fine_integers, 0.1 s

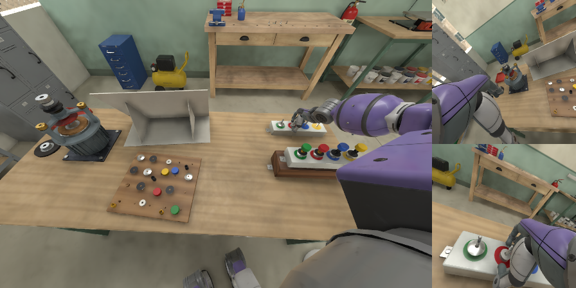R 457 -590 38, 11 13 -99, 75 -66 0, 26, tips 16 19 107, 17 75 108, 6 43 73, -10 40 66. L 339 382 429, 0 0 -100, -100 0 0, 96, tips 15 12 123, 21 -106 124, 4 -106 125, -12 -107 122. Base. Head -24 53. Camera 146 -30 567, 55 -25 -80, -41 -91 0
45659,-59016,3822,-27881,-12666,-2329,2563,1617,1855,10662,1666,7489,10807,629,4347,7340,-990,4016,6556,33891,38245,42934,22214,-22208,44,9600,1510,1203,12308,2108,-10567,12423,402,-10621,12530,-1249,-10690,12154,0,0,0,-4204,9261

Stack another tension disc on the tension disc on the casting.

45663,-59021,5375,-27885,-12666,-2334,2565,1611,1850,10662,1669,7496,10802,629,4347,7341,-989,4036,6598,33889,38248,42935,22215,-22207,44,9600,1510,1203,12308,2108,-10567,12423,402,-10621,12530,-1249,-10691,12154,-5,21,-1,-4229,9264
